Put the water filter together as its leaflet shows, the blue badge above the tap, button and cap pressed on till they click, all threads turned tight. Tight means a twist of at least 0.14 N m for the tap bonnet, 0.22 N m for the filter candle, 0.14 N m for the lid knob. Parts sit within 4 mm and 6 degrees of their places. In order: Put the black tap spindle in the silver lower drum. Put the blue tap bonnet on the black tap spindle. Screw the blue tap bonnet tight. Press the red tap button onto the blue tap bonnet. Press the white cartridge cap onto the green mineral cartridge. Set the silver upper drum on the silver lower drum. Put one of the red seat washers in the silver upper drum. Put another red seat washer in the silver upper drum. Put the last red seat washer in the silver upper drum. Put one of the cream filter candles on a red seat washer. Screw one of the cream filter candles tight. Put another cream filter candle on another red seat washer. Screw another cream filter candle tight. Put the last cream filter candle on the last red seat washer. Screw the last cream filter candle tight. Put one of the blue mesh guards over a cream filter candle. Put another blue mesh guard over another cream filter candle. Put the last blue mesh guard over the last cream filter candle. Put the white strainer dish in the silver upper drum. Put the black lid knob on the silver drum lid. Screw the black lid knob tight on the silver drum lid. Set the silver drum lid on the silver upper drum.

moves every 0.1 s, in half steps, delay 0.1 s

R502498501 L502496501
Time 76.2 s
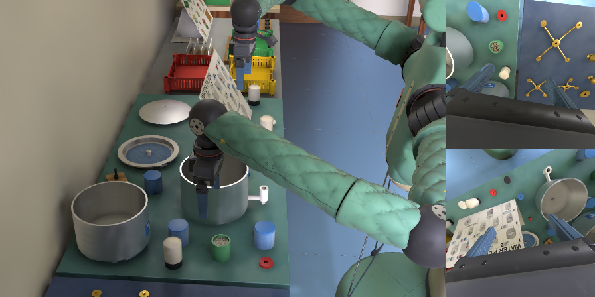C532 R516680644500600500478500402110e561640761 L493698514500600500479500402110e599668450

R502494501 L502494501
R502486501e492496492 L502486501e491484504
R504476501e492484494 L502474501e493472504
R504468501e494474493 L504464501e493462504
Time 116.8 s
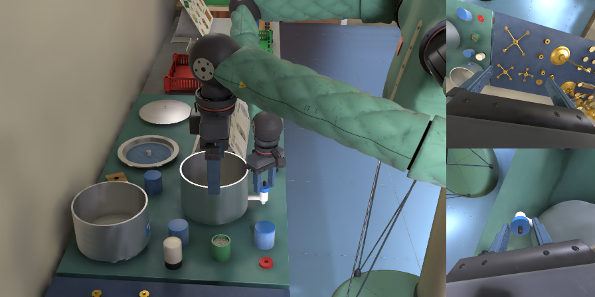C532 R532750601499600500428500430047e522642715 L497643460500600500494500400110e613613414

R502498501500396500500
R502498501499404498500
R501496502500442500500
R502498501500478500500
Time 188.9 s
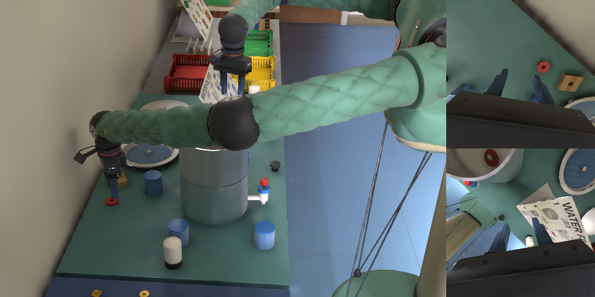C532 R507695650500600500413500549047e556641766 L420743586500600499469501595052e510641508

R526530622500500500506e601502572 L473560569501494502500
R527530624e606500568 L484562538
R526528620e604494561 L496552507
R527530624e606494554 L503532495
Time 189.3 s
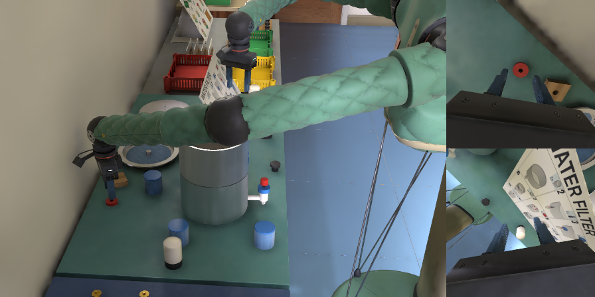C532 R513703681500600499413500549053e581640784 L413758603500600500465500593052e508652530

R528530621502500499505e602490547 L503508495
R527530624
R526532622500500500500
R527536625
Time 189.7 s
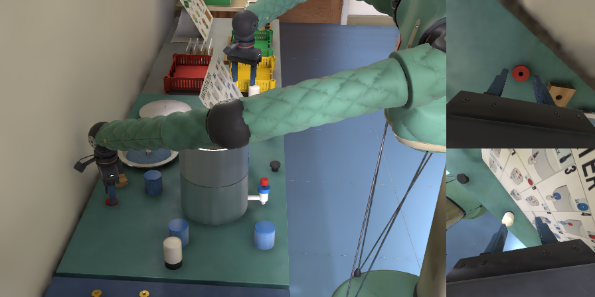C532 R519710708500600500413500549058e605637795 L414761602500600500465500594052e508655532

R526536622500500500505
R525534624
R524530620
R527530623
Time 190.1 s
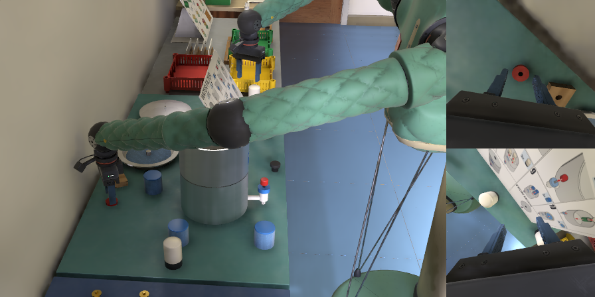C532 R524718732500600499413501549063e627634801 L414761603500600500465500594052e508655532

R527528623
R526528622
R525534618
R522552602
